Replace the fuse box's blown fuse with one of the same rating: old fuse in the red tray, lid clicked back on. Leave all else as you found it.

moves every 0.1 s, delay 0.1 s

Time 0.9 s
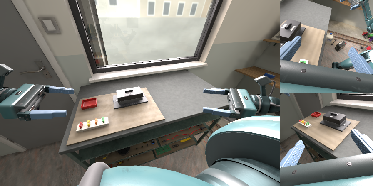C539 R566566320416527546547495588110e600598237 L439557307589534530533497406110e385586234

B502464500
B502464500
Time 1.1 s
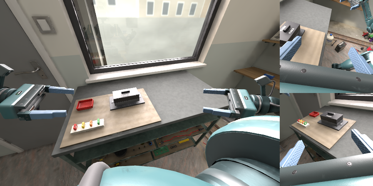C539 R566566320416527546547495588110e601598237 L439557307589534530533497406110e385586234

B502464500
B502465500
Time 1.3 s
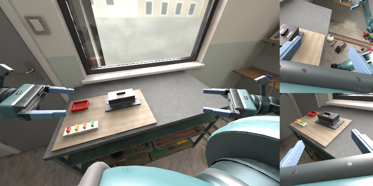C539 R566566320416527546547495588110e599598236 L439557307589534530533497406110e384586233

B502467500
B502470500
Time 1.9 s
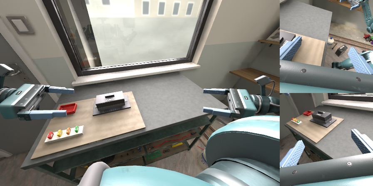C539 R566566320416527546547495588110e600598237 L439557307589535530533497406110e385586234

hold
hold
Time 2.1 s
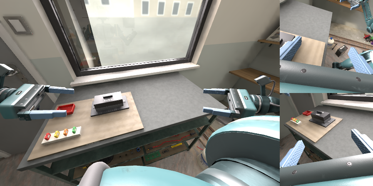C539 R566567320415527546547495588110e600598237 L439557307589535530533497406110e385586234

hold
hold
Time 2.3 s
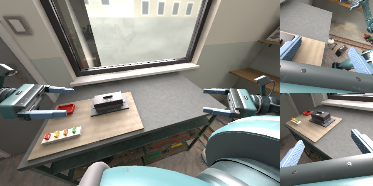C539 R566566320416527546547495588110e601598237 L439557307589534530533497406110e386586234

hold
R487508508498500500474 L494505505496493502460
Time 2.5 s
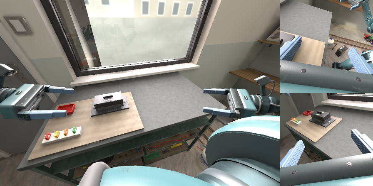C539 R566566320416527546547495588110e600598237 L439557307589534530533497406110e385586234

R472516517496501500500 L486510510491486505460
R462520524494501500500 L481514513488481506460
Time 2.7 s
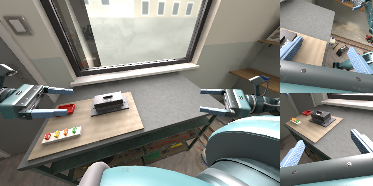C539 R559571325416529546547498588094e600599238 L435560310583541538546491411093e384584232

R458522527493501500500 L478515514487479507460
R455521527492501499500 L477516514487478508461
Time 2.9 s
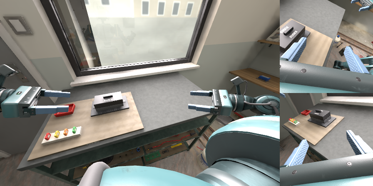C539 R552574329416531545547502588084e601599242 L432562313576548545556487418080e381582230

R453519527491502498500 L476517514486477508500
R452516526490502497500 L476516514486477507500
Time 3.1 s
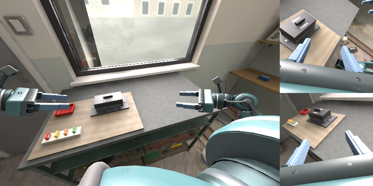C539 R539580336417536543549509587084e603598249 L425567316561559552573482434057e379579228

R452514525490502497500 L477516513486477507500
R451512525489503496500e504488554 L476516513486477508500
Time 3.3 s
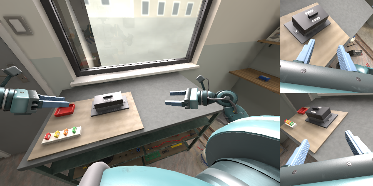C539 R528583342418541541550514586084e605595258 L420570319548568555584480450050e377576229

R450511524488503495500e497487561 L476516512486477508500
R450509522487504493500e487488564 L476516511486478508500
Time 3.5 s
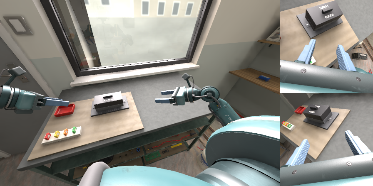C539 R520584346420546539551518584084e605593271 L416573321538574555591481463050e377573231

R449508522487505492500e472493564 L476516511486478508500
R449507521487506492500e458498560 L476516510486477507500
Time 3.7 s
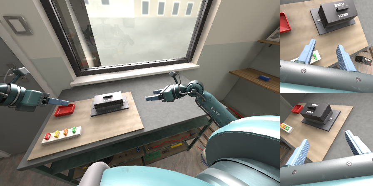C539 R509586350424554537555523580084e599591285 L411576324524582552597484480050e377571235

R449506520487507491500e447500555 L477516509487477507500
R448504518487509489500 L477515509486478508500
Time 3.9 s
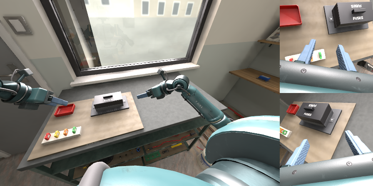C539 R495588356432565534562528573084e588591297 L405581326508589545599489503050e378570239

R447503516488510488500 L478514509487479508500
R447502515489511487500 L482511507489482506500
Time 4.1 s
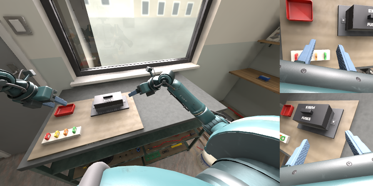C539 R484589359441573533570528566084e575590307 L400584328497593537598496519050e380568244

R447502513491512486500 L487508504492487504500
R448502510492513485500 L493504501496493503500
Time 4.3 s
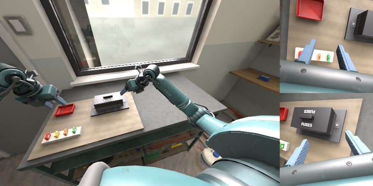C539 R473589362452581532578524557084e560586315 L398585329491595531596500528050e381566248

R447502508493514485500 L498501500499498501500
R447501505495516484500e432461515
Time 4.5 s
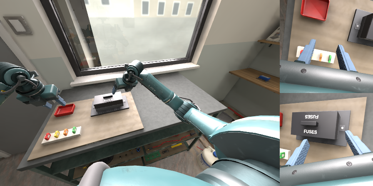C539 R464589363461586532584519550084e544580319 L397585329491595531596500528050e381566248

R450501502496517484500e436451511
R460500501498515486500e447452504
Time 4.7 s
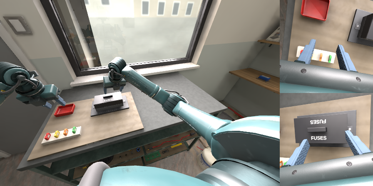C539 R453590364477591533592509539084e531569322 L397585329491595531596500528050e381566248

R471499500500511490500e457464497
R484499500500507495500
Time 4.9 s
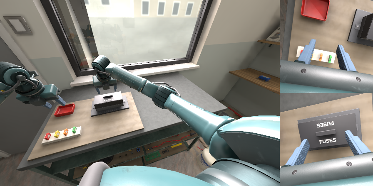C539 R447590364487593535595502530084e521561321 L397585329491595531596500528050e381566248

hold
R500500500500500500500
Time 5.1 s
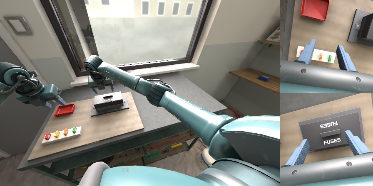C539 R445590364490593535596500528084e519560320 L397585329491595531596500528050e381566248

hold
R500502500
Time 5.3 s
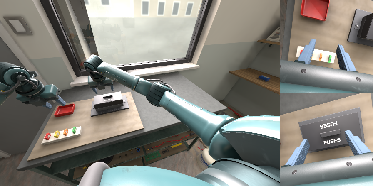C539 R445590364489593535596500529084e519560320 L397585329491595531596500528050e381566248

R503510503
R506519505
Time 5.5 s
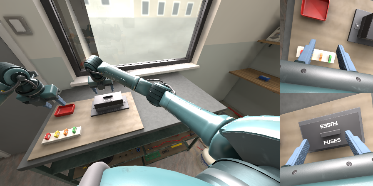C539 R446591364489593535596500529084e519561321 L397585329491595531596500528050e381566248

R506522505
R504521504
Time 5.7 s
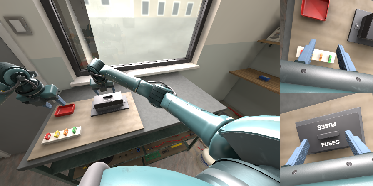C539 R447596365489593535596500529084e521563320 L397585329491595531596500528050e381566248

R501520504
R500518503
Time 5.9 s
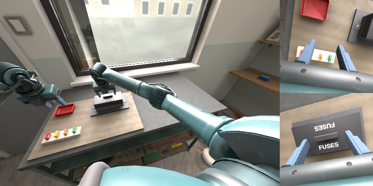C539 R447600366489593535596500528084e522565320 L397585329491595531596500528050e381566248

R499511501
hold
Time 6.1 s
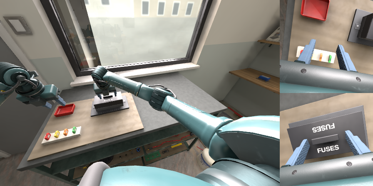C539 R447603366489593535596500528084e521566320 L397585329491595531596500528050e381566248

hold
R500500500500500500460
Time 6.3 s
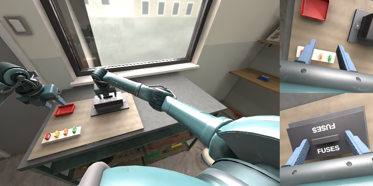C539 R447603366489593535596500529084e521566320 L397585329491595531596500528050e381566248

R500500500500500500460
R500500500500500500460
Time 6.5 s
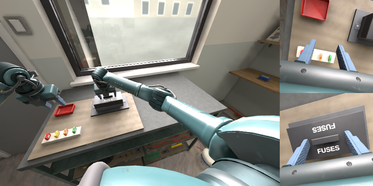C539 R447603366489593535596500529068e521566320 L397585329491595531596500528050e381566248

R500500500500500500460
R500500500500500500460
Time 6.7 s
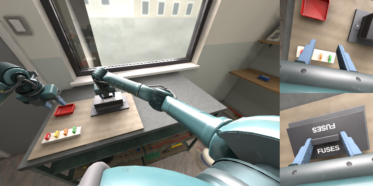C539 R447603366489593535596500529059e521566320 L397585329491595531596500528050e381566248

R502500500500500500490
R502500500500500500490
R502500500500500500490
hold
